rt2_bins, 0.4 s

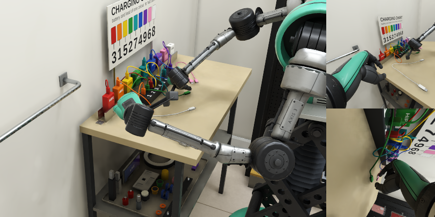R 485 -174 33, -34 -75 -57, 91 -42 0, 11, tips 15 28 124, 15 65 125, 6 44 75, -10 40 66, -21 39 60. L 456 304 162, 7 -62 -78, -79 45 -42, 8, tips 15 -31 125, 15 -64 125, 6 -44 74, -10 -40 66, -21 -39 60. Base. Camera 23 1179 744, 33 -80 -50, -92 -40 4

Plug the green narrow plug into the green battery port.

0 127 130 118 126 128 104 224 128 128 128 128 128 128 128 128 128 128 128 128 128 128 128 128 128 128 128 128 128 234 128 128 128 128 128 128 128 128 128 128 128 128 128 128 128 128 128 128
